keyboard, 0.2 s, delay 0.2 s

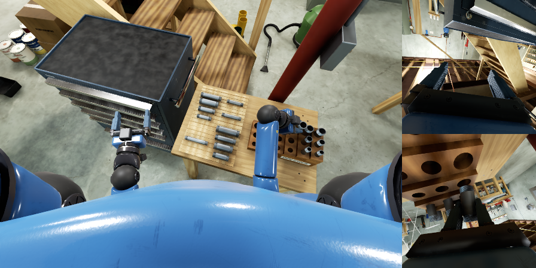R 420 655 329, 80 59 9, 4 -20 98, 32. L -244 523 308, -9 5 99, -100 0 -9, 94. Base. Head 0 66. Camera 1601, 0 91 41, 100 0 0

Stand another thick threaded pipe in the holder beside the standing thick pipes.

R> a1 f5 x10
